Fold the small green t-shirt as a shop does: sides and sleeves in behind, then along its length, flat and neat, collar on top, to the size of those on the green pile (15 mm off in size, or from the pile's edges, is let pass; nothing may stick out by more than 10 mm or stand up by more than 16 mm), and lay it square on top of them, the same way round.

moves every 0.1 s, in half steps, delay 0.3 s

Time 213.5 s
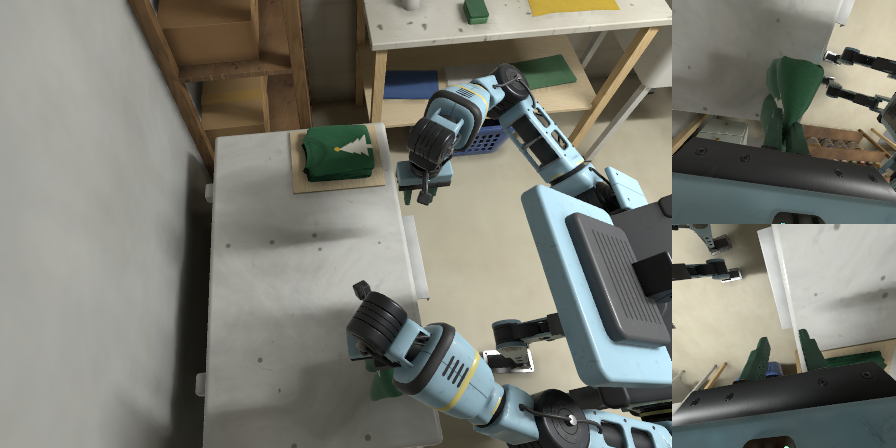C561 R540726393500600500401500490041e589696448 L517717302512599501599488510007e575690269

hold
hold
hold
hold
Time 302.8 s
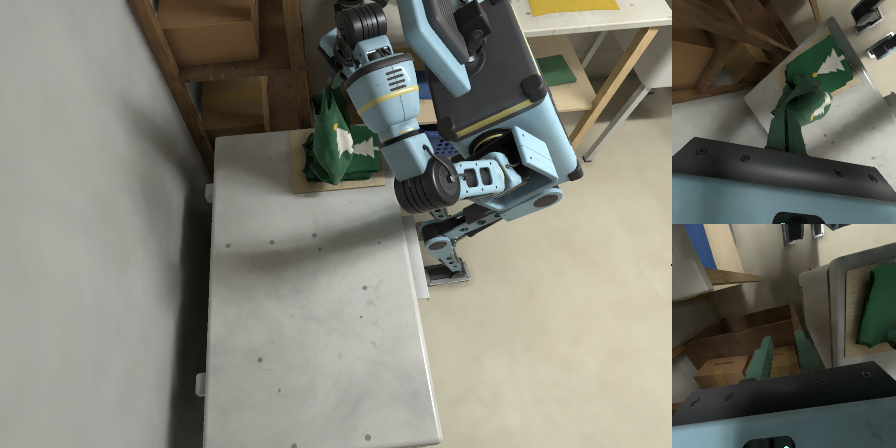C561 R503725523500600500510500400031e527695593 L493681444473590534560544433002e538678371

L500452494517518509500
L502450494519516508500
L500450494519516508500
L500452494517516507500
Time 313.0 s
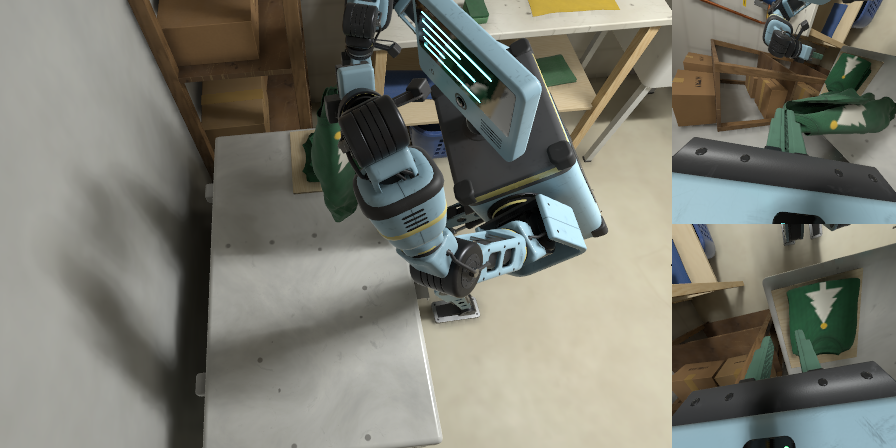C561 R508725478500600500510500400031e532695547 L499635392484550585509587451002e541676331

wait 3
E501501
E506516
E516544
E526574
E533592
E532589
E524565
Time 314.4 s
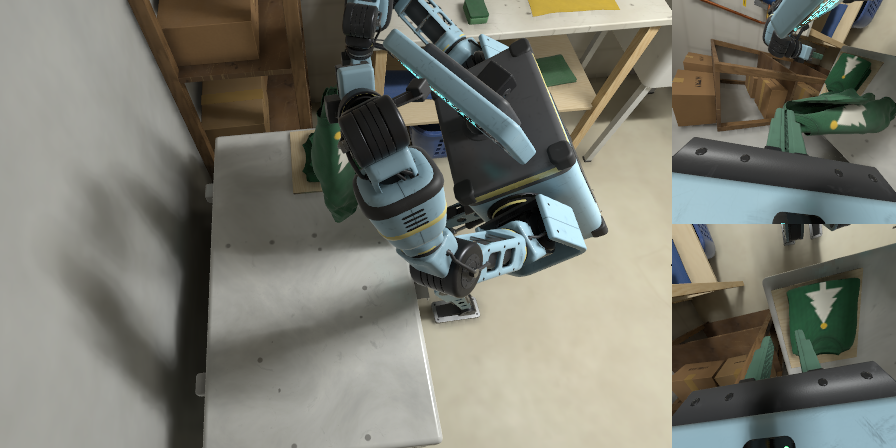C561 R508725478500600500510500400031e532695547 L499635392484550585509587451002e541676331

hold
hold
L500504500
L500522500500494500500
L501542498500488500500
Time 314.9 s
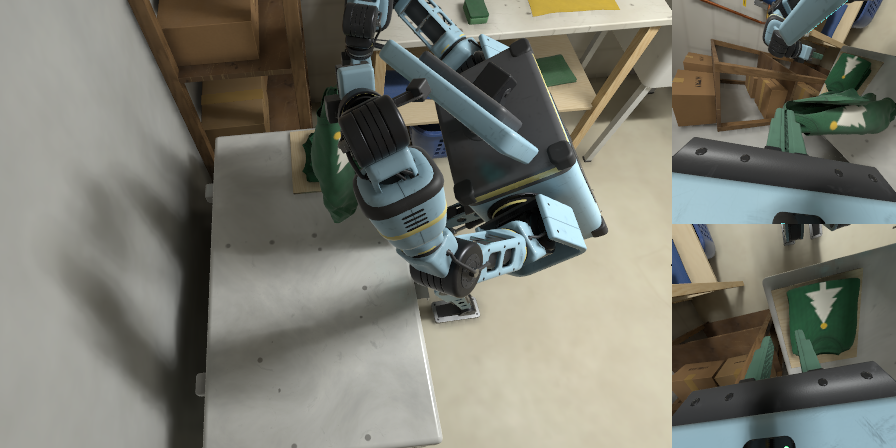C561 R508725478500600500510500400031e532695547 L499635392484550585509587451002e541676331

L500552497498486499500
L500554497498486499500
L501558498497486500500
L501558498497484500500
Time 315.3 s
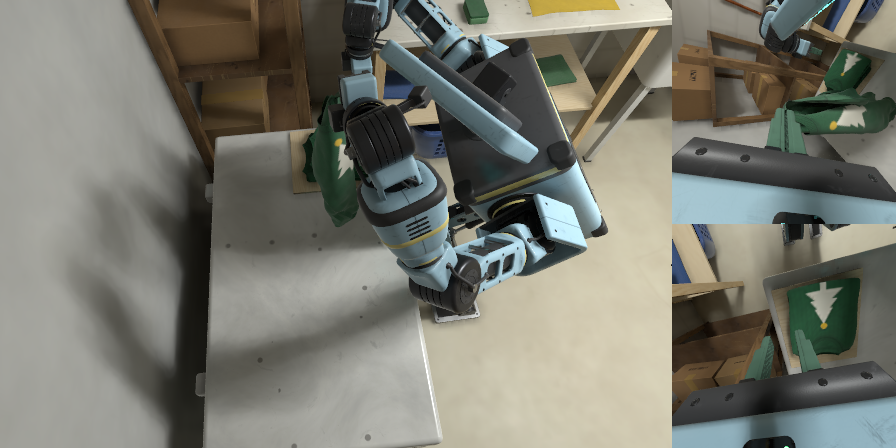C561 R508725478500600500510500400031e532695547 L499641392479550584512586451002e541680326

L500556497498484499500e518528460
L500556497498484499500
L499556494497488497500
L497556487497490497500
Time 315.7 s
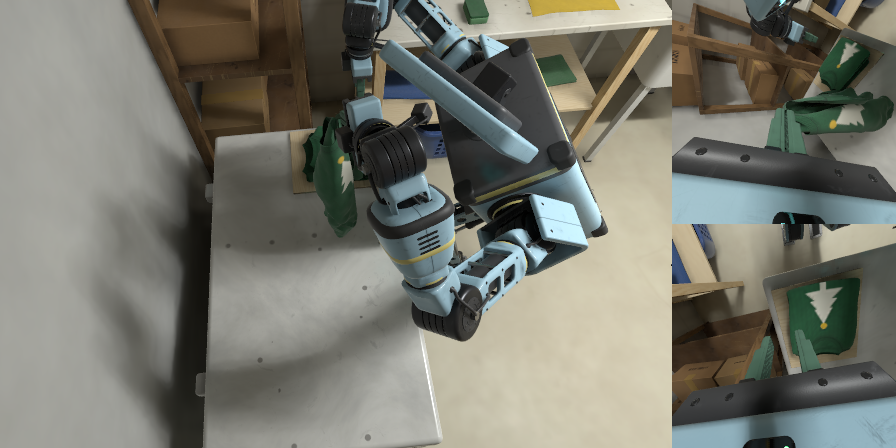C561 R508725478500600500510500400031e532695547 L499654392469552580519585452002e543689316

L501554474496494499500
L502552460494496498500
L502550447495496496500
L502550439495494496500
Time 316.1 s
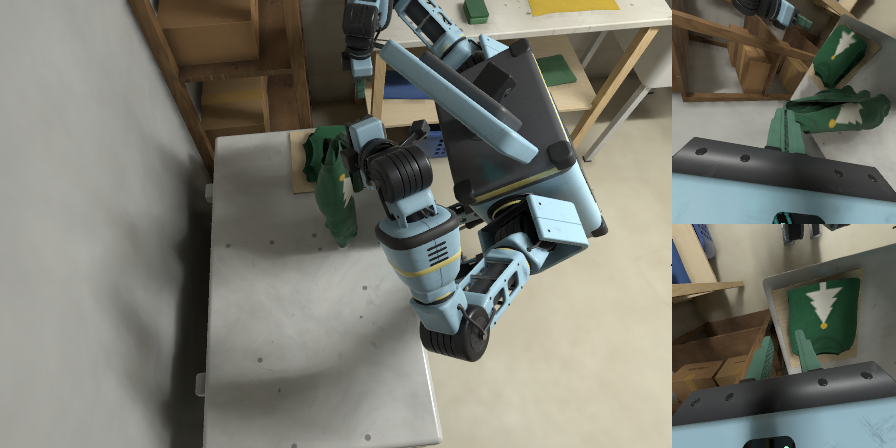C561 R508725478500600500510500400031e532695547 L499666390462554575524584452002e546695309

L502552432494494498500e543532461
L504552430493496496500e548530462
L504554430494496495500
L503556434493496496500
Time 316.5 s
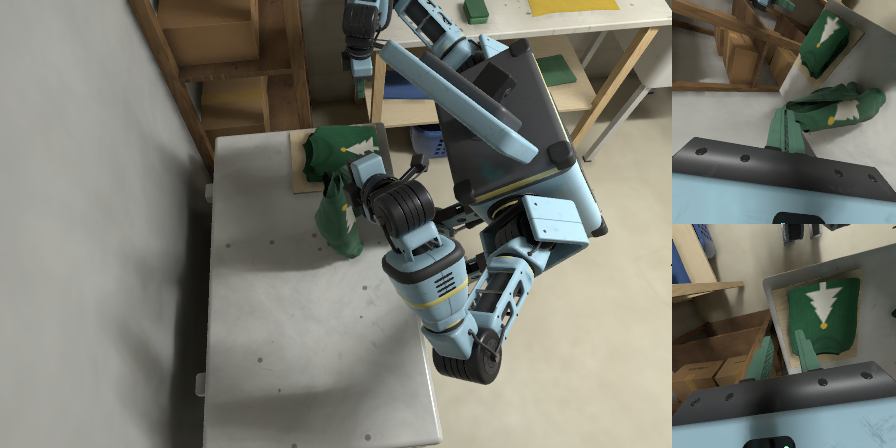C561 R508725478500600500510500400031e532695547 L499679376460558571528581449002e555705298

L502556439493500496500
L503556440491502495500
L502558439491502495500
L503558440491502495500
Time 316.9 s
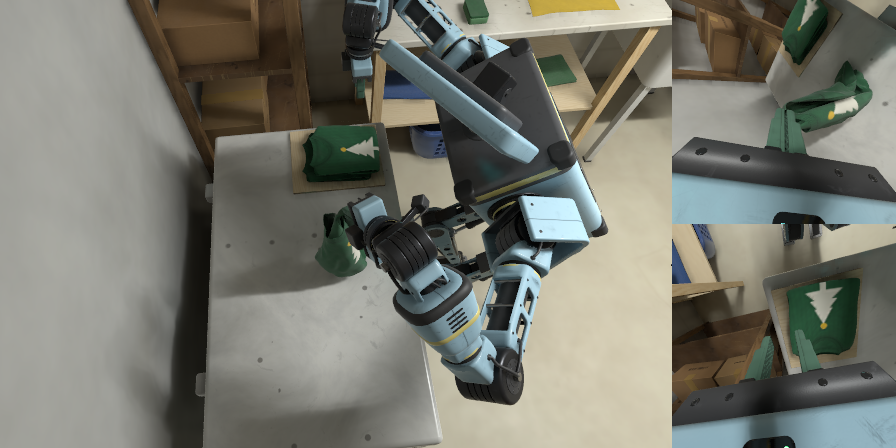C561 R508725478500600500510500400031e532695547 L500690363460562567531578446002e563711293

L503556440491502495500
L502556439491502495500
L502558439492502494500
L503558440492502494500
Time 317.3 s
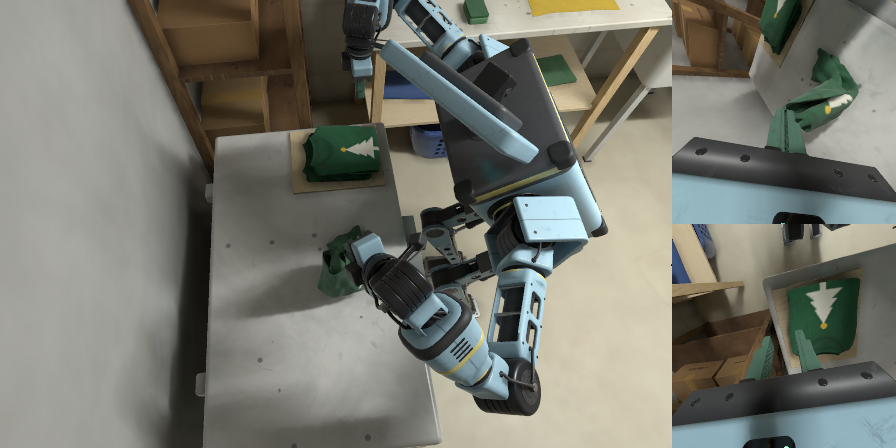C561 R508725478500600500510500400031e532695547 L501703349464567564533574441002e571717288

L502556442491504495500
L502556442490506497500
L503556443488506495500
L503554443488508495500
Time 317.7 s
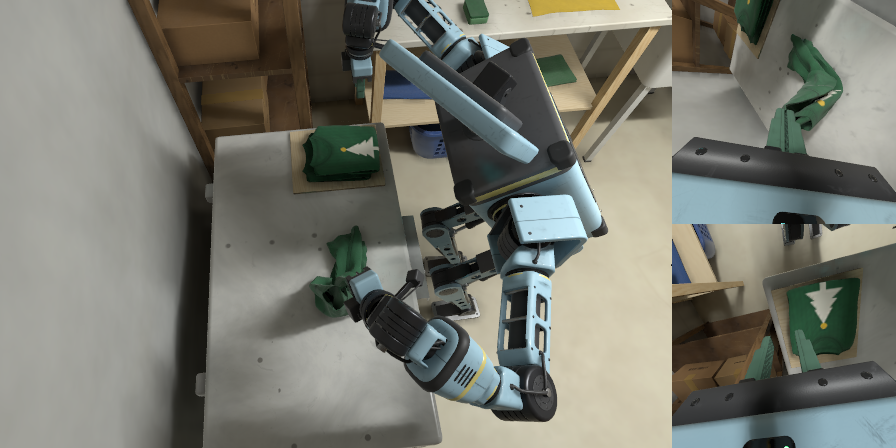C561 R508725478500600500510500400031e532695547 L501716336468572561534569436002e579721286

L502554444488510495500
L502554447488510495500
L504554446488508495500
L504552449488508495500
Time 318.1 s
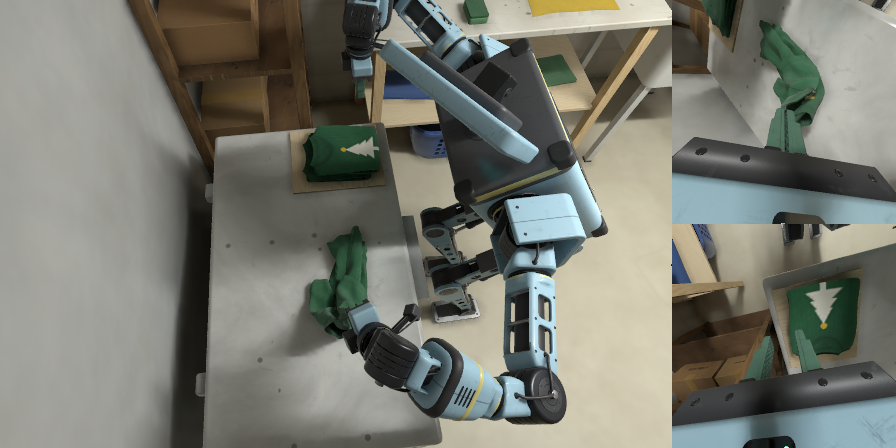C561 R508725478500600500510500400031e532695547 L502728323474578557532563429002e583723285

L504550449488508495500
L503548450488508495500
L503548453490508497500e498500499
L502546454490510497500e498498499
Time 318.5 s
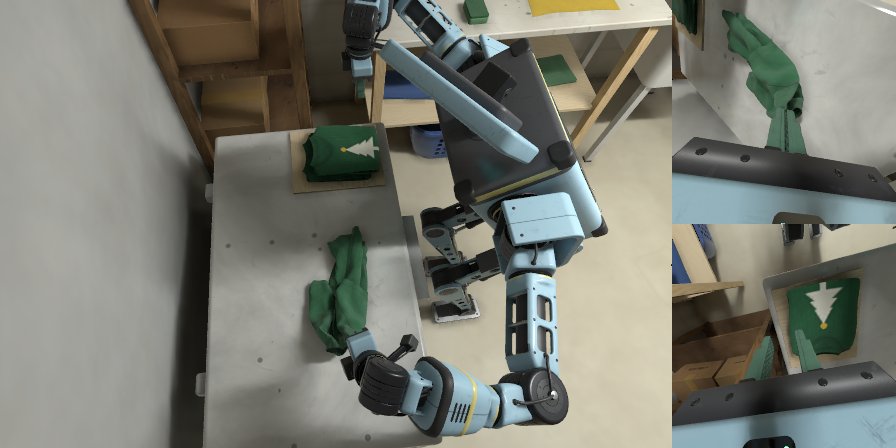C561 R508725478500600500510500400031e532695547 L503740311480583552529555422002e585724285

L502542454488510495500
L502540457488510495500
L503540459488510498500
L504538461488508498500
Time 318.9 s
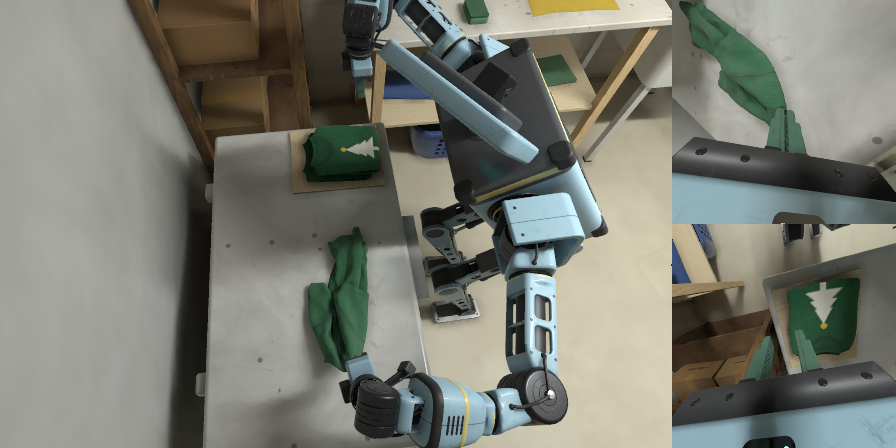C561 R508725478500600500510500400031e532695547 L504750301486587547525549416002e585725285

L502536463488508498500
L503534466490508497500
L501520480
hold
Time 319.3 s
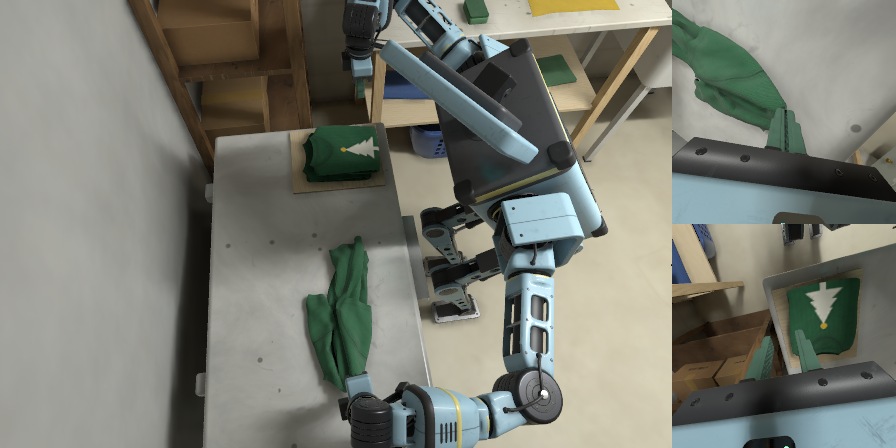C561 R508725478500600500510500400031e532695547 L504759292491591540519541411002e583726285

hold
hold
hold
R511502491500500497503
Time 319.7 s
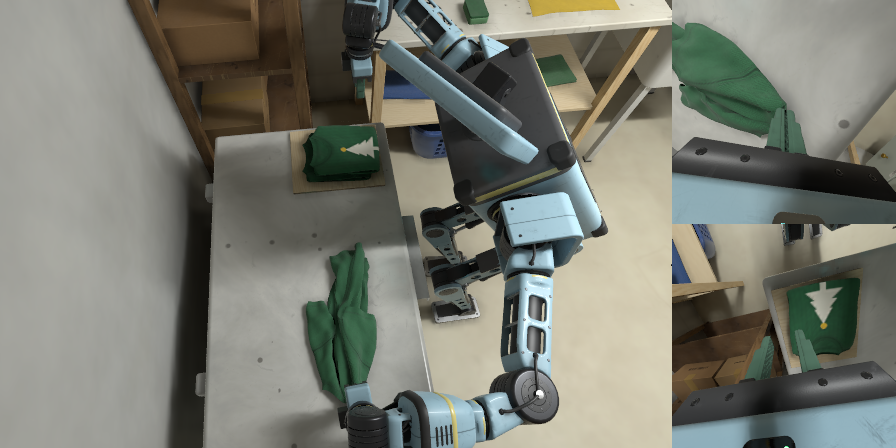C561 R508725478500600500510500400031e532695547 L505762288493593537518538409002e582727285

R520506483501502496506
R525508476501502496500
R527512473501502493500
R530516470502504491500
R533518470501504490505
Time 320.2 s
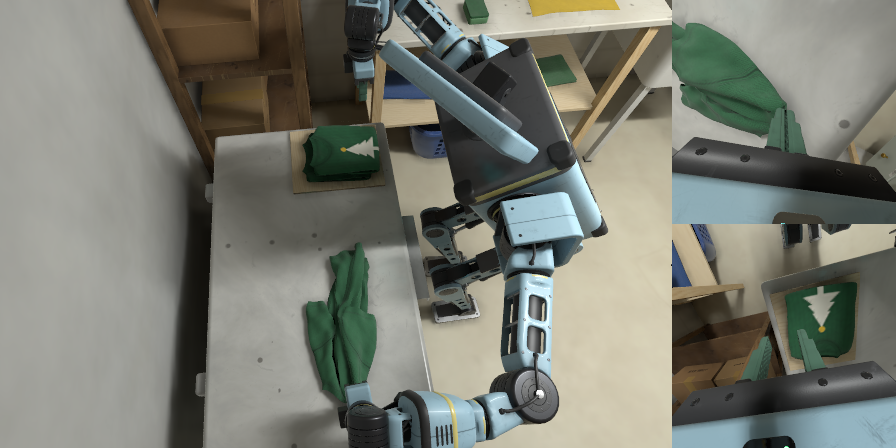C561 R510725476501600500509500400037e531695546 L504762288493593537518538409002e582727285

R533522470499502492500
R530526470501502493503
R528532469501504493500e487496481
R530538467501504493503
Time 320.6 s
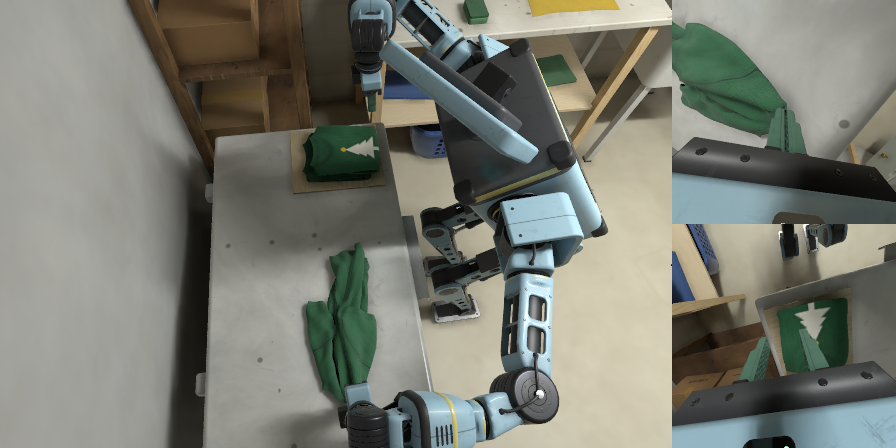C561 R517729470508600501507501400042e529694543 L504762288493593537518538409002e582727285

R529544472499502494500
R526550475499502494503
R519550480499502494500
R510548485501502496503e485516487
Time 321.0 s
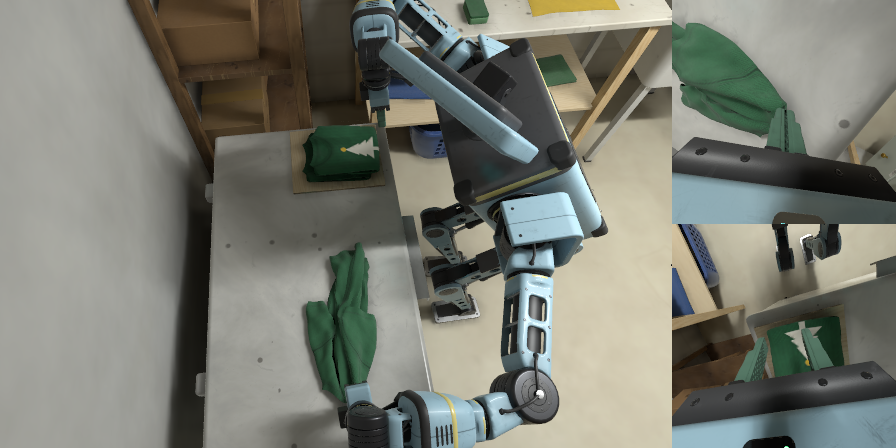C561 R524736463513599502505501400048e525694538 L504762288493593537518538409002e582727285

R505548491e489514491
R502546494500500500503e491516495
R501542496
R498538496498500499503
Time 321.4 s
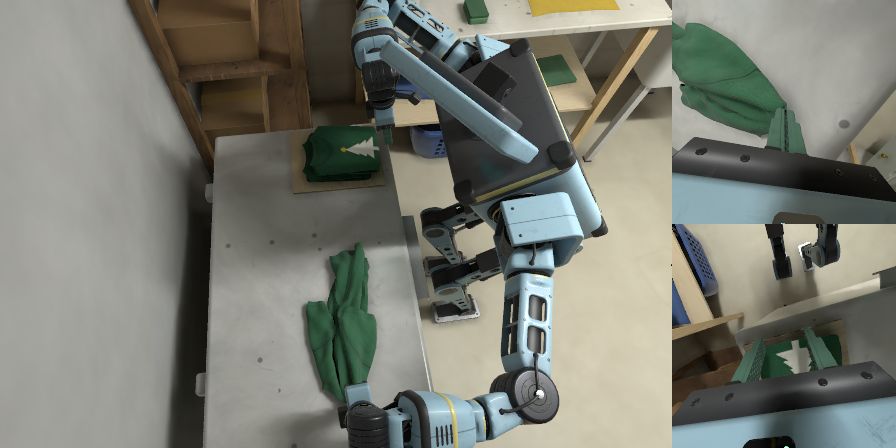C561 R528747458517599502503501400054e521697535 L504762288493593537518538409002e582727285

R497534497
R497528500500500500500
R493516499
R488506498
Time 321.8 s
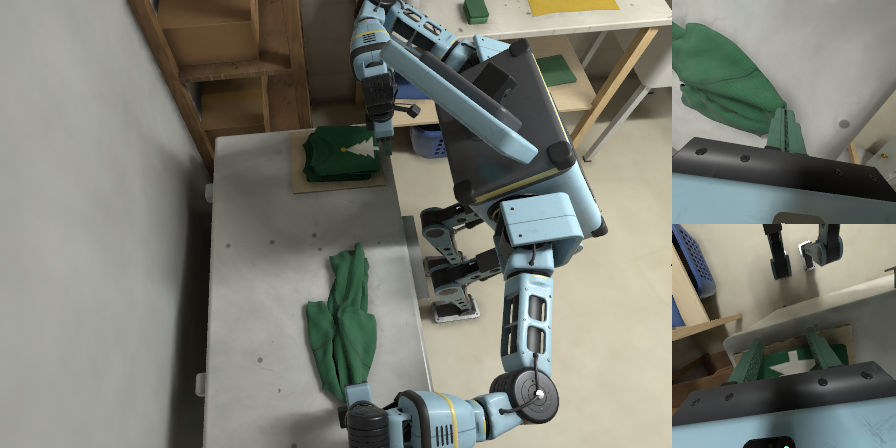C561 R528756457517598502503501400060e519702534 L505762288493593537518538409002e582727285

R487500500
R487500500
R488500498
R488500498
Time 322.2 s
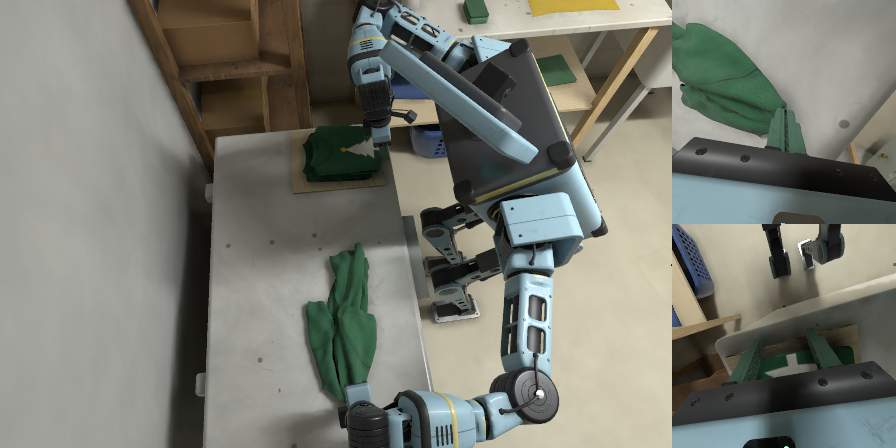C561 R526760457518598502503501400060e518704533 L504762288493593537518538409002e582727285

R490500499
R490500499
R490500499
R490500499
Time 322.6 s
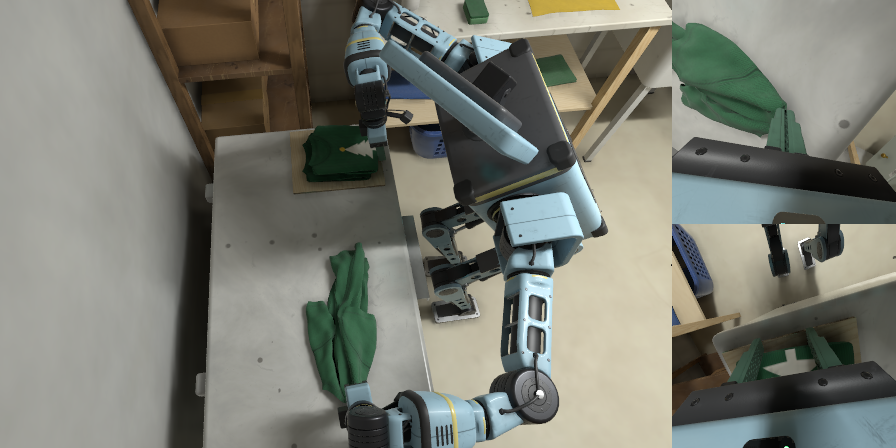C561 R524760456518598501503501400060e518705533 L505762288493593537518538409002e582727285

R490500499e501492498
R493500499e501492498
R496500499
hold
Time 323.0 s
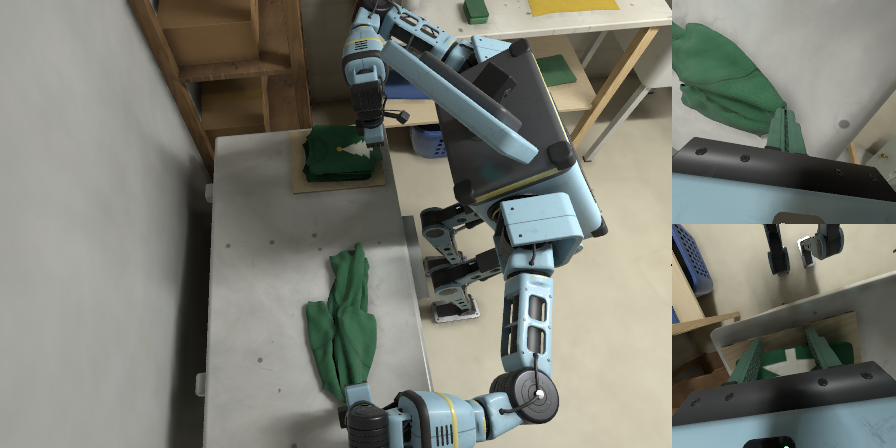C561 R521760456518598502503501400060e518704533 L505762288493593537518538409002e582727285

R497500500
hold
hold
hold
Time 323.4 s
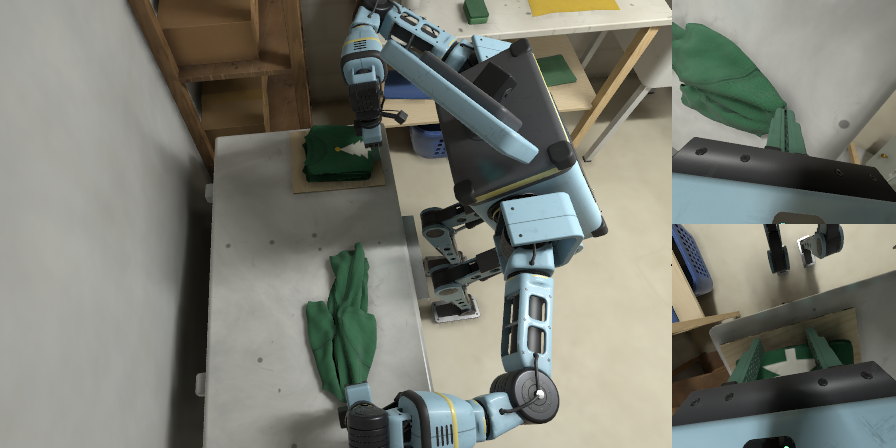C561 R521760456518598502503501400060e518704533 L505762288493593537518538409002e582727285

R508490499500500500497
R515478497
R511468493500500500496
R502462488500500500497
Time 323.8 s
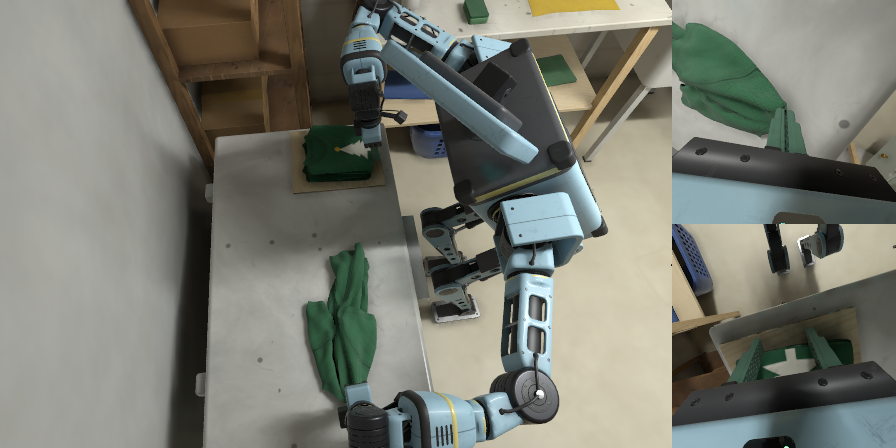C561 R521760456518598502503501400060e518704533 L504762288493593537518538409002e582727285

R494460482
R492462478500500500497
R488470474500498503500
R483478470501496506497
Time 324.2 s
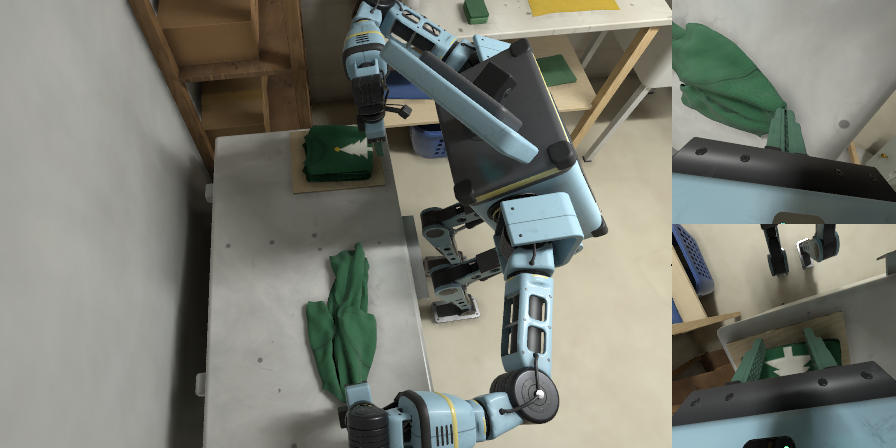C561 R522753454517598501503501400054e518701532 L505762288493593537518538409002e582727285

R477484468499496507500e493482471
R470486467498496509497e494482469
R467488465498496509500e491490467
R465492463498496506497e490494465
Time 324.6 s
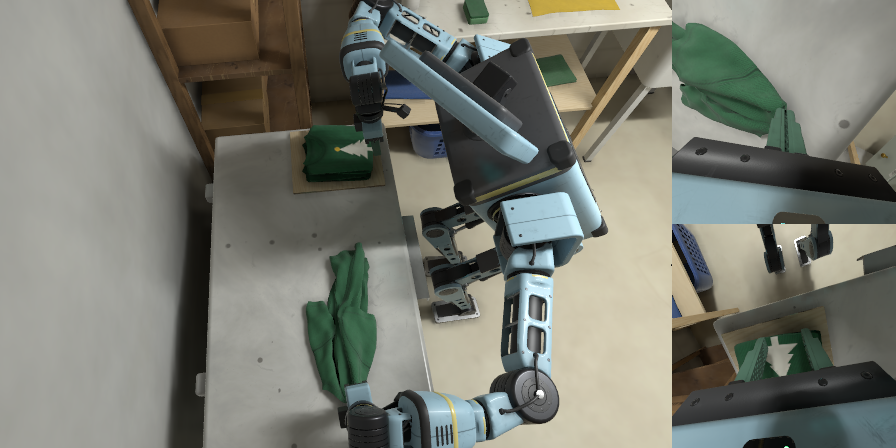C561 R519746448515599502505501400048e516697525 L505762288493593537518538409002e582727285

R463494464498496506500
R463496466499498507497
R464498468499498504500
R469498472499498504497
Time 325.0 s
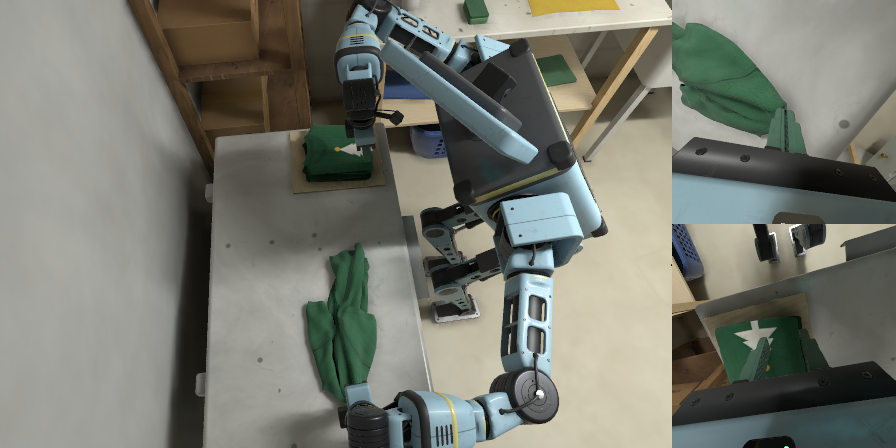C561 R512744440509600501508500400042e514695518 L504762288493593537518538409002e582727285

R482500485
R495500496499498502497
R500500500
hold
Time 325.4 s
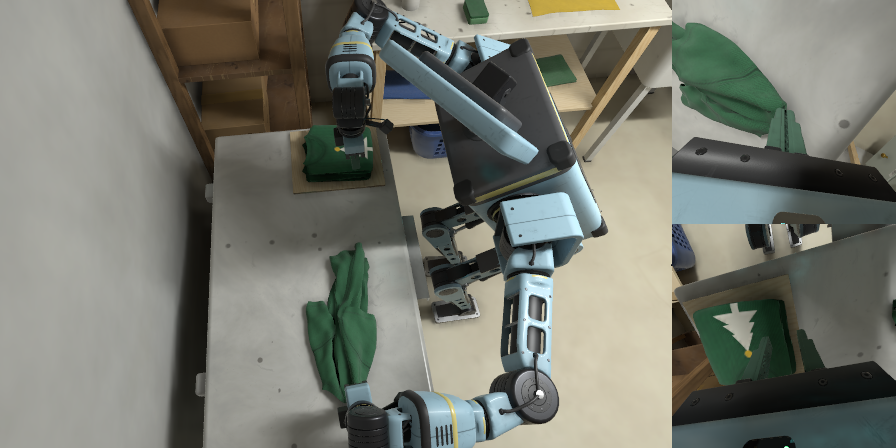C561 R505743434506600501510500400036e512694511 L504762288493593537518538409002e582727285

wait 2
L500500503 B500501500
B500502500
L500500503 B500503499
L501500506 B500504499
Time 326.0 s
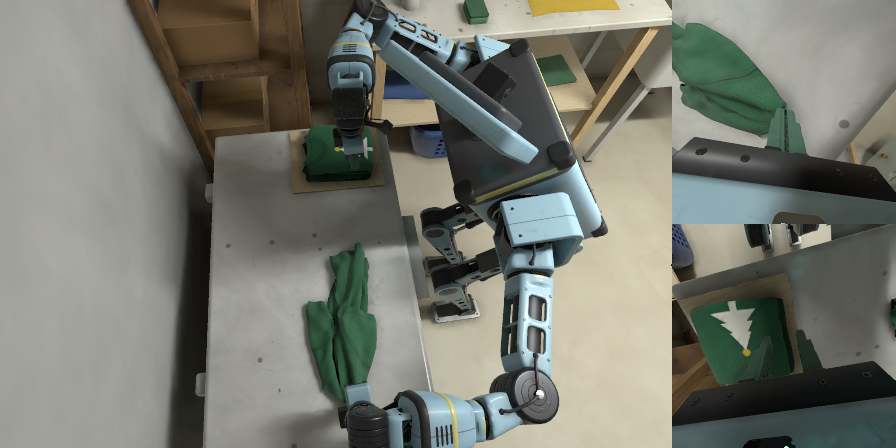C561 R504743434505600500510500401033e512695510 L504762288493593537518538409002e582727285

L501500508 B500504499
L501500508 B499505499
L501500508 B499506499
L502500510 B500507498
